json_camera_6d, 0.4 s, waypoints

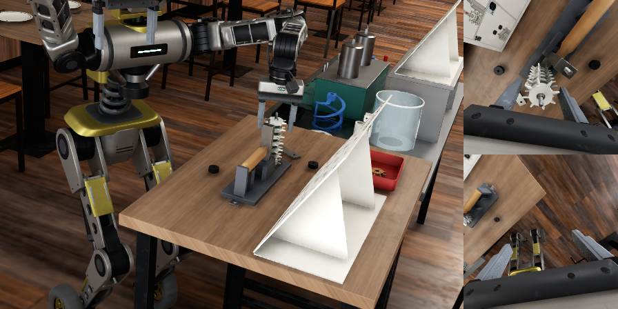R -224 -240 1351, -10 90 42, -80 19 -58, 110. L 112 -75 1643, -10 90 42, -100 -9 -4, 66. Base. Camera 741, 10 -90 -42
{"right": {"position": [-0.224, -0.240, 1.351], "rotation": [0.599, 0.392, -0.699, -0.795, 0.185, -0.577], "gripper": 0.110}, "left": {"position": [0.112, -0.075, 1.643], "rotation": [-0.005, 0.419, -0.908, -0.995, -0.092, -0.038], "gripper": 0.066}, "base": [0.000, 0.000, 0.000]}

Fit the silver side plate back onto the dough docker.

{"right": {"position": [-0.224, -0.240, 1.351], "rotation": [0.599, 0.392, -0.699, -0.795, 0.185, -0.577], "gripper": 0.110}, "left": {"position": [0.129, -0.150, 1.629], "rotation": [0.122, 0.427, -0.896, -0.988, -0.039, -0.153], "gripper": 0.046}, "base": [0.000, 0.000, 0.000]}
